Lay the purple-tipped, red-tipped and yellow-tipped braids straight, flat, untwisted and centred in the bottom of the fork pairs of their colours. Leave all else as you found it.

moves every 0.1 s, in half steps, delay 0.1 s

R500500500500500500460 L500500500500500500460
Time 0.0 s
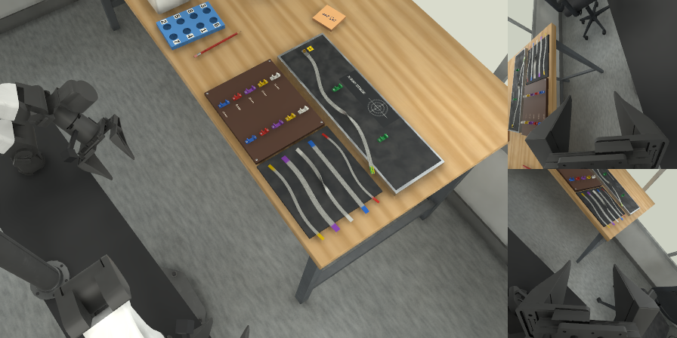C564 R482733285537566565593475472075 L414753378564572473426549454075

R515502511487482487460 L520498504504498498460
R538504527469452465460 L551494510510498497460
R555508541456428448466 L575490516514496495478
R560510549456420444500 L585486517517496493500
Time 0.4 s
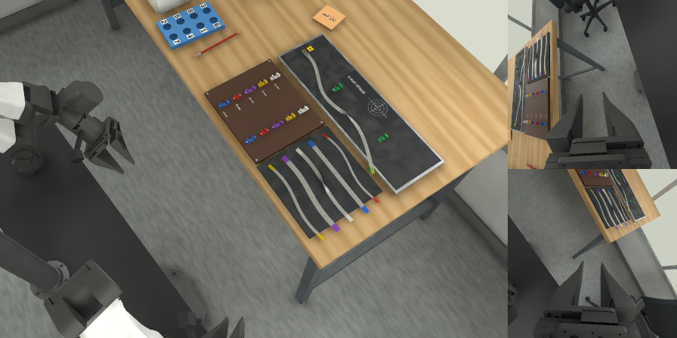C564 R487735289531572562590456505013 L421753379564573478426551456030

R558514553458420446500 L583488517517496493500
R556516553462420447500 L581492517516494495500
R554516553462418445500 L579494516516494495500
R554516553462418445500 L581496515517494493500
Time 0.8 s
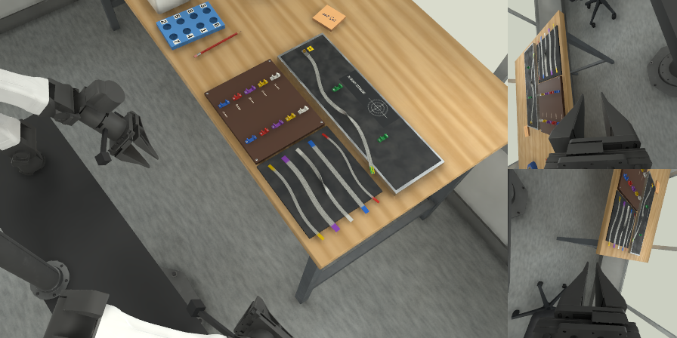C564 R498739299525578558550438561013 L436752382567574488429558460030

R554518551464418443500 L581496515517496493500
R554520551466418443500 L579498514517496493500
R554522553467416441500 L579500514517496493500
R556522553469416441500 L579502514517496493500
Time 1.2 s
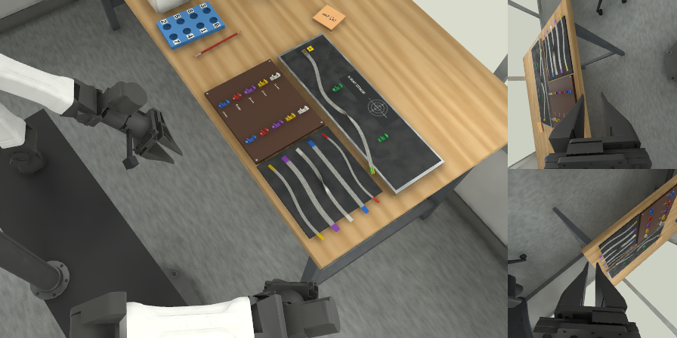C564 R507743309524581553484449585013 L451753385569572498432565465030

R556522551469418441500 L577502514515496493500
R556524551471418441500 L577504514515496491500
R550528550473418442500 L575506512515496491500
R548536548473418442500 L577508512517494493500
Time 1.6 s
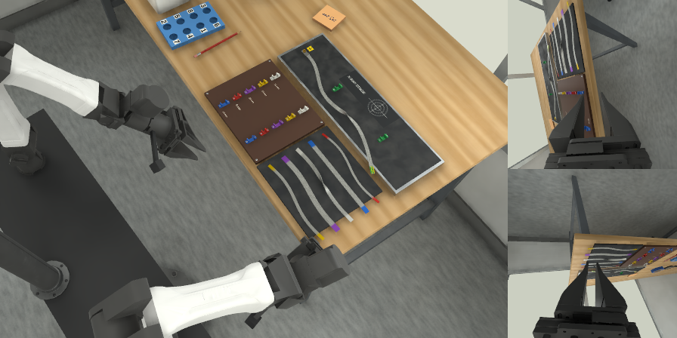C564 R516747317526582551432478570013 L463754388572569506436570468030

R546538546473418440500 L577508514517494493500
R546540546475418440500 L577510514515494491500
R542542546477420440500 L577514512515494491500
R540544545479422442500 L575518510515494493500
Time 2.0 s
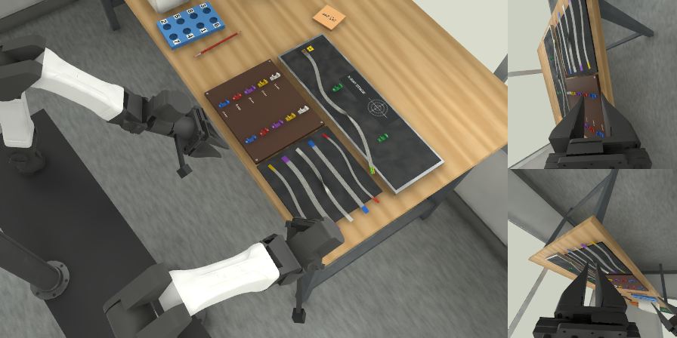C564 R527754328531578554405527515013 L479756391575564517441576473030

R541546543481422440500 L575520510513496493500
R541546543481424438500 L573522512513494493500
R541548541483426436500 L573526514515494493500
R541548539485428435500 L571528512515494491500
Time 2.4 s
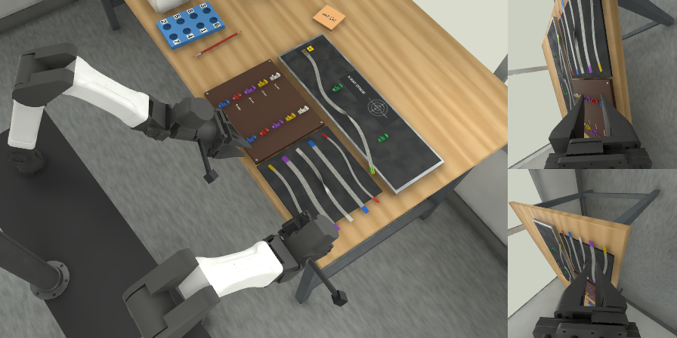C564 R536762335534572561430563466013 L492760394576559526445580477030

R539544539488440445500 L563526511511496493500
R537534535493460461500 L546520508506496495500
R530522525498478478500 L528514502
R521510514
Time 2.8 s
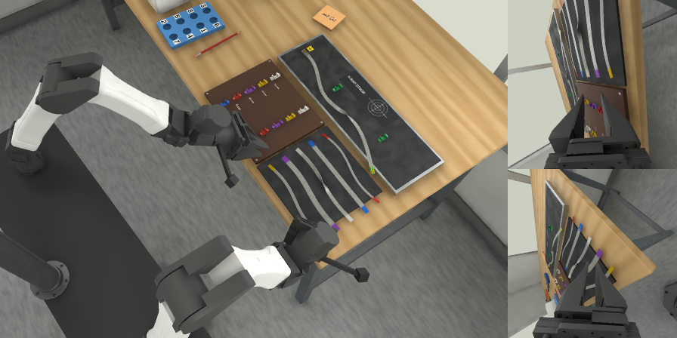C564 R542768342534565567465575445013 L501764395578555531449583479030

hold
hold
R506502500 L508504499502500500500
R508516497502504498500 L514508495
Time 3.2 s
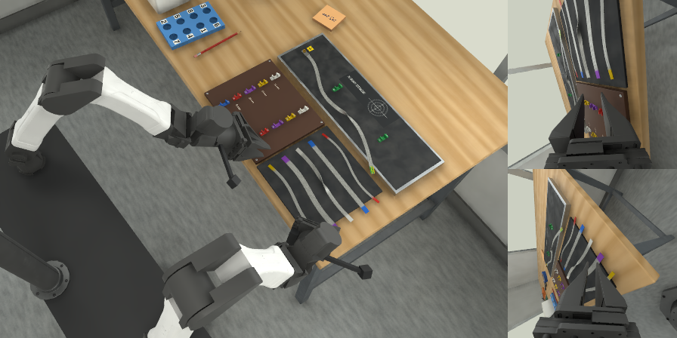C564 R543769343534565568466576444013 L502764395578555531449584479030

R509532493502506498500 L519514491500498502500
R503542490 L523518488
R498542494 L523518488
R502530502 L523520490502500502500
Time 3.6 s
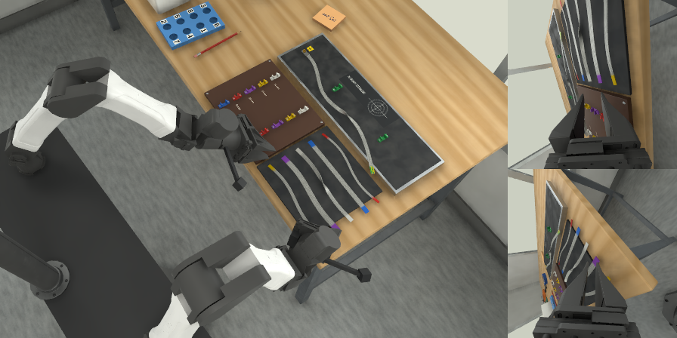C564 R544774342536564568466577446013 L506765394578555531449584479030

R505518508500502500500 L521522492502498504500
R509512511 L517522493
R509508513 L512518495
R505504512 L506516496
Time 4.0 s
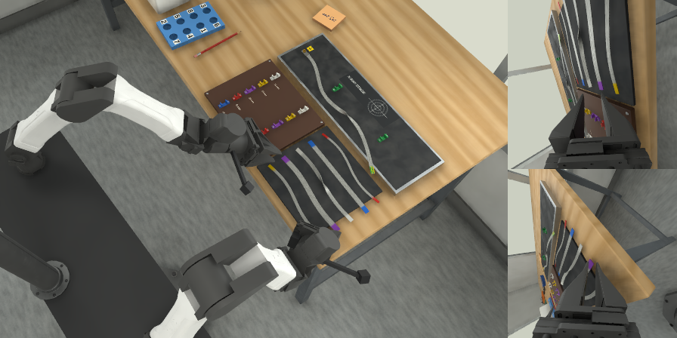C564 R544777343536564567465577446013 L509767393577555532449583479030

hold
hold
hold
R498510504500500500500
R492516503500498500500
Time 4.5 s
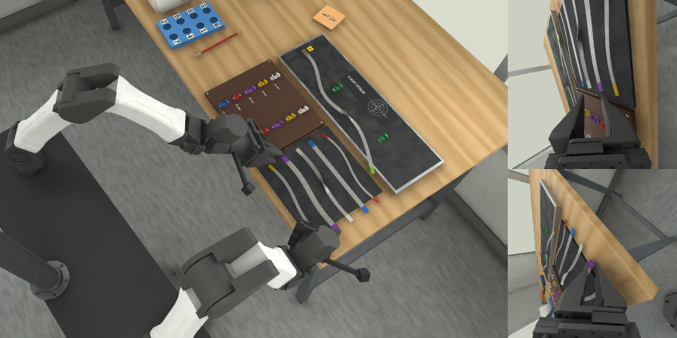C564 R544777344536564568466577446013 L509767393577555532449583479030

R496512506
R502506506500500500500
R501508508
R501510510498500502500
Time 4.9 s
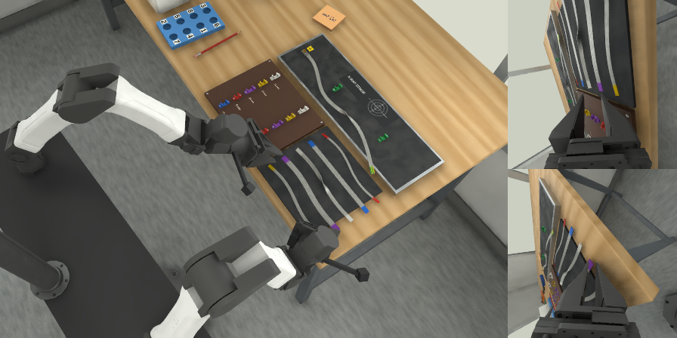C564 R544778345536564568466577446013 L509767393577555532449583479030

R501508512
R503504516
R503504518
R503504518500502502497
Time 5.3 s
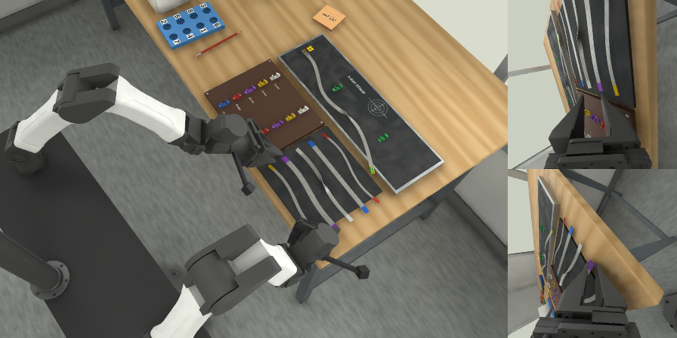C564 R544778347536564568466577445013 L509767393577555532449583479030

R501508510500500502500
R498514502500500502497
R496514500
R496510500500498500504
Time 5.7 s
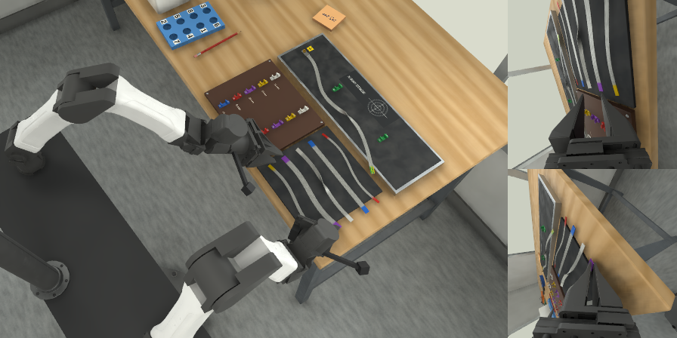C564 R545779348536564568465577446005 L509767393577555532449583479030

R496508500
R494508502500498500497
hold
R496502500
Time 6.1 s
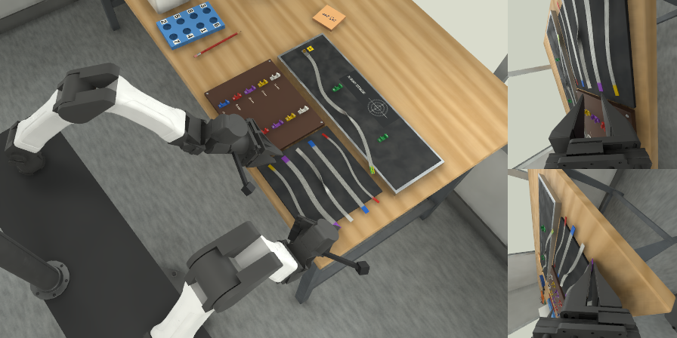C564 R545778348536563568467577446002 L509767393577555532449583479030

R493464509500502500500
R490418519502504500500
R485378533504504496496
R482364545504504494500
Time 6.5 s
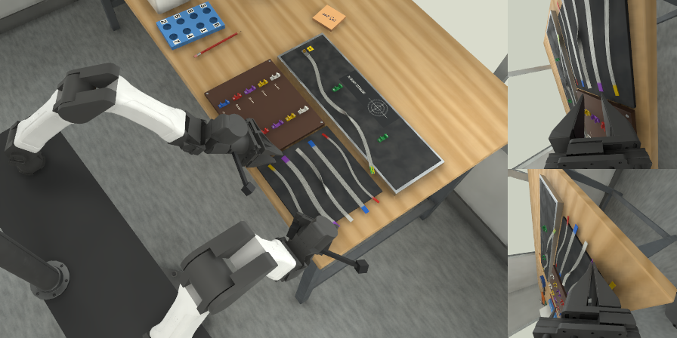C564 R543774349536565567464576446002 L509767393577555532449583479030

R476372550504506494500
R468384554
R461394555504504498500
R459398559504504498500
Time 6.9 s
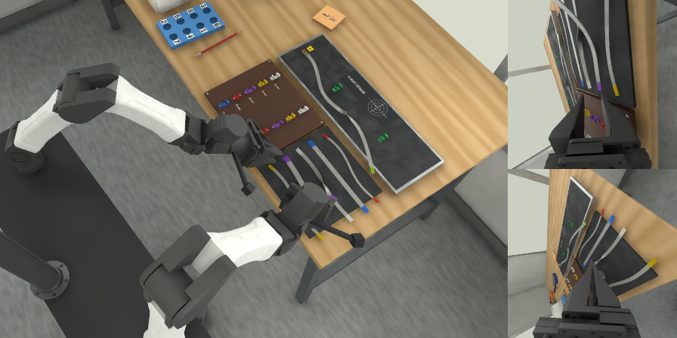C564 R537749360540562567465578448001 L509767393577555532449583479030

R457400565504506498500
R456406569
R463428561502504498500
R472454546500504500500
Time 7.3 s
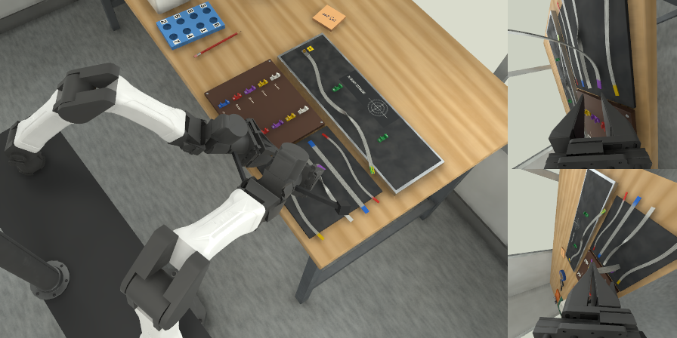C564 R529734372541562567463578450001 L509767393577555532449583479030

R486478529
hold
hold
hold
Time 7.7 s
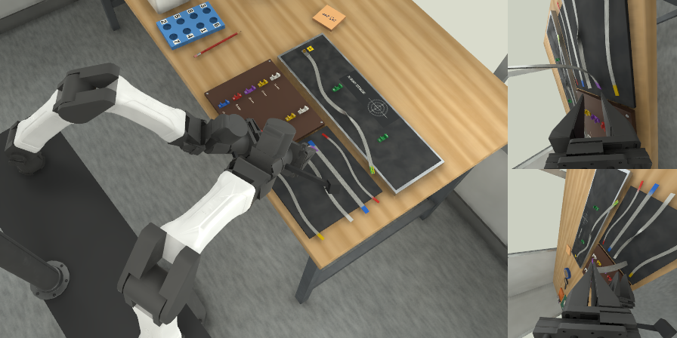C564 R526729376542562567463579451001 L509767393577555532449583479030

hold
hold
hold
hold
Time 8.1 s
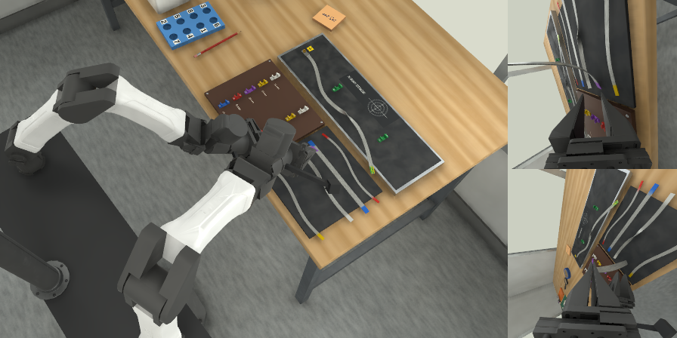C564 R526729376542562567463579451001 L509767393577555532449583479030

hold
L512516495500506500500
L525522492502510500500
L531526488502514500500
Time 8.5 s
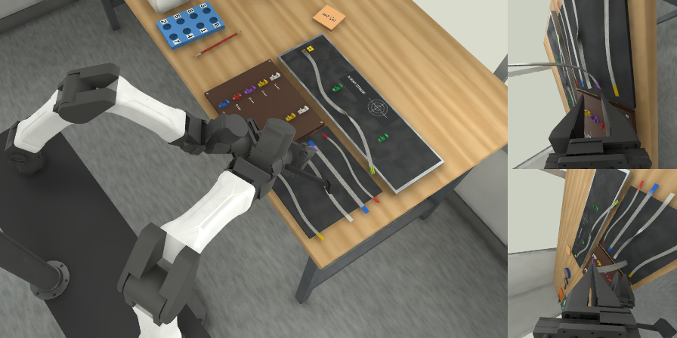C564 R526729376542562567463579451001 L510768392578555530448583481030

L528524496502512500500
L522522502
L517520509500502502500
L517518511
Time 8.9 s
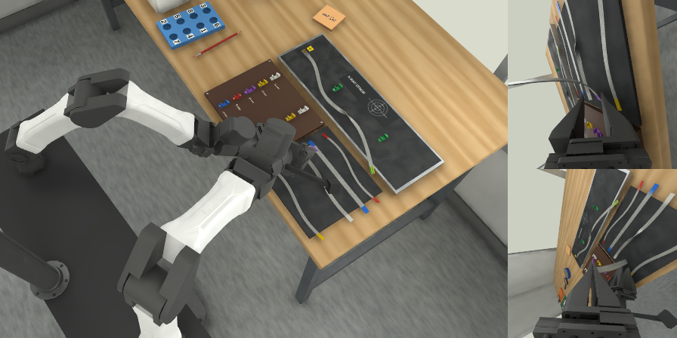C564 R526729376542562567463579451001 L515771391580555526448584485030

L513516511500500504497
L505522506
L498528504
L494532500500500502497
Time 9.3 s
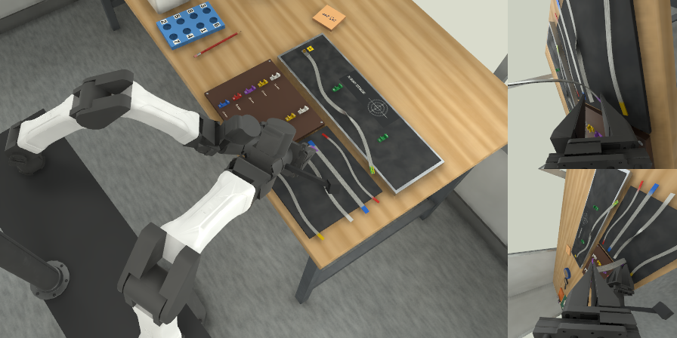C564 R526729376542562567463579451001 L517773393579555526447583484027

L492526495
L492524499500500502497
hold
L494522498500500504497
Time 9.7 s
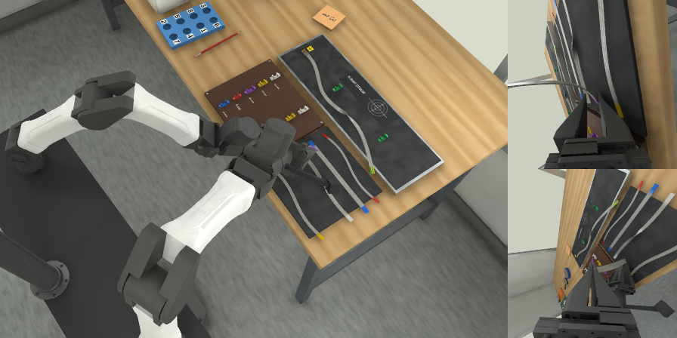C564 R526729376542562567463579451001 L517774392580555526448584484021

hold
L494522502500500504497
hold
L494520498500500504497
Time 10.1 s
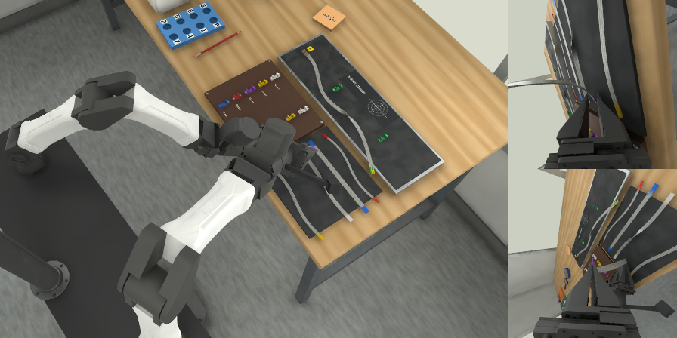C564 R526729376542562567463579451001 L517774392580555526448584484015

hold
L494522502500500504497
hold
L494520498500500504497
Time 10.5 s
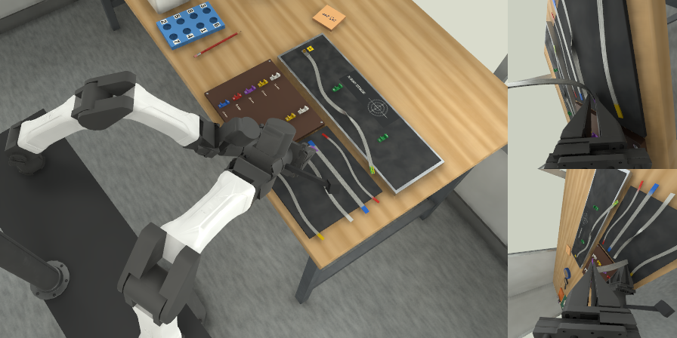C564 R526729376542562567463579451001 L517774392580555526448584484008

hold
hold
hold
hold
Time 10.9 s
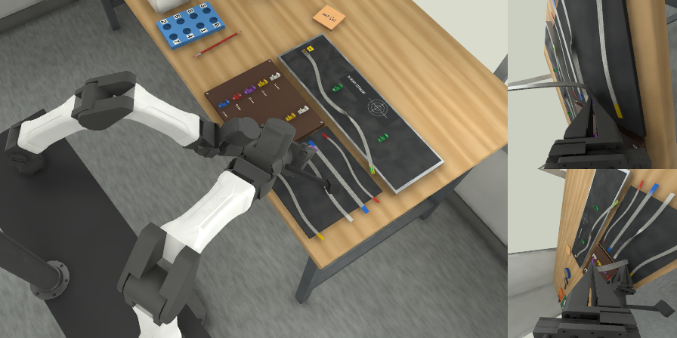C564 R526729376542562567463579451001 L517774392580555526448584484002

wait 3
R499492508498506502500 L482482529500492502500
R501478516500510500500 L469448558502484502500
R500478528502510498500 L456434579502480502500
R499492534504510498500 L455434591502478498500
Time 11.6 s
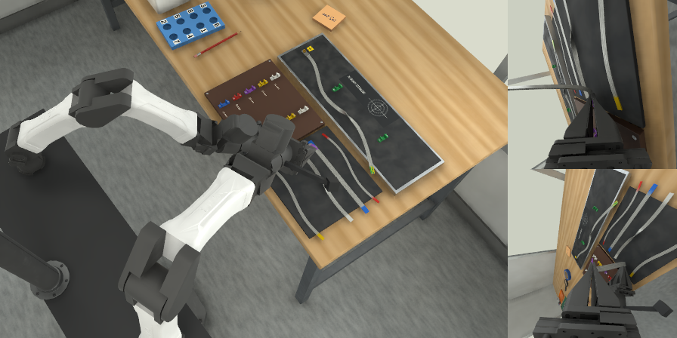C564 R526727378544562565461578452001 L513771398577556531447583482002

R497512538504512498500 L454446599502478496500
R493528540504512498500 L454458599502478498500
R490544543504512498500 L454470597502480498500
R492554550504512498500 L452478594502480500500
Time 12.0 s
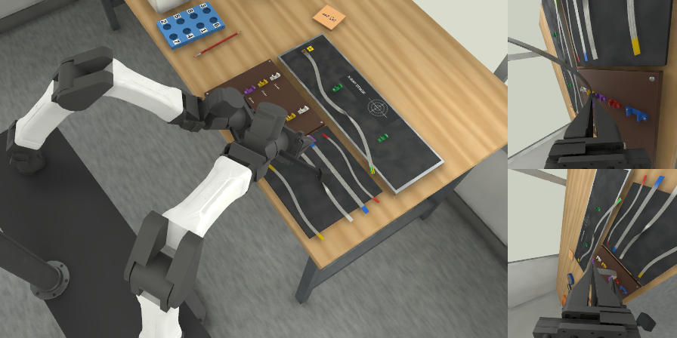C564 R525731384549561563458579455001 L505763417572556541450583476002

R489564555504512498500 L450484596502480500500
R487568559504512498500 L450484596502480500500
R481574565504512498500 L450482598504480500500
R478578570504512498500 L450482598504480498500
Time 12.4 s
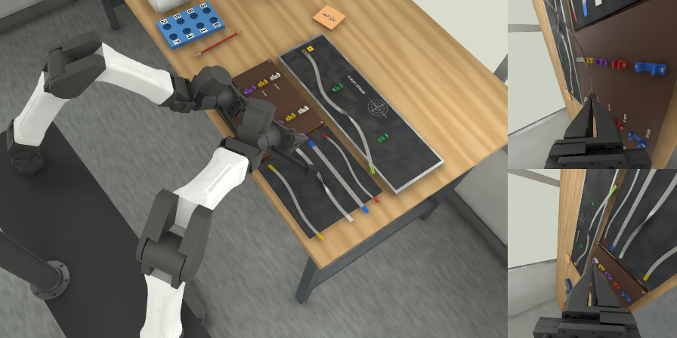C564 R522742393553561560456579459001 L496763432566557549451582471002

R477578566504512498500 L445484604504482498500
R481576559504512498500 L441486610502482498500
R491564539502510498500 L443486606502486498500
R503548518502510498500 L448488596504488498500
